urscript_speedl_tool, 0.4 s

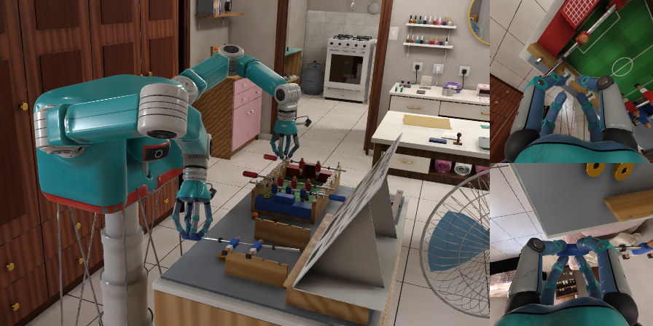R -108 570 1098, -2 87 -49, 30 -46 -84, 21, tips 0 -19 121, 20 0 123, 0 16 123, -15 0 122. L 161 551 1685, 1 100 1, 92 0 -39, 27, tips 0 21 124, 20 0 123, 0 -20 123, -21 0 123. Base. Camera 675, 1 33 94, 100 -4 0

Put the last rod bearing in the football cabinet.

speedl(in_tool([0.123, -0.043, -0.049, -0.06, 0.42, 0.56]), a=5) # right
rq_move(242) # right
set_thumb([0.000, 0.000, 0.000]) # right
set_index([0.000, 0.000, 0.000]) # right
set_middle([0.000, 0.000, 0.000]) # right
set_ring([0.000, 0.000, 0.000]) # right
speedl(in_tool([-0.104, 0.117, -0.074, 0.01, 0.00, 0.15]), a=5) # left
rq_move(199) # left
set_thumb([0.000, 0.000, 0.000]) # left
set_index([0.000, 0.000, 0.000]) # left
set_middle([0.000, 0.000, 0.000]) # left
set_ring([0.000, 0.000, 0.000]) # left
set_base([0.000, 0.000, 0.000])
